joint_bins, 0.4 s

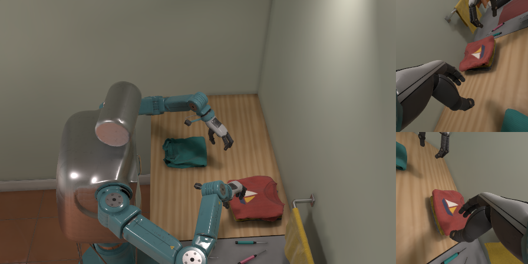R joints 91 48 -85 121 54 -59 43, 514 -111 929, 11 3 -99, 80 59 11, 49, tips 15 15 124, 21 79 125, 4 79 125. L joints 47 43 -27 119 57 -80 3, 516 191 928, 11 -2 -99, -74 66 -10, 50, tips 15 -14 124, 21 -79 125, 4 -79 125. Torso joints 244. Base. Camera 232 -998 2220, 11 70 -71, 99 -14 2

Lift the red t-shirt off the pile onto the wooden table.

118 141 128 113 136 167 96 131 128 128 128 128 128 128 128 128 128 125 120 128 106 139 151 99 132 128 128 128 128 128 128 128 128 128 128 128 128 128
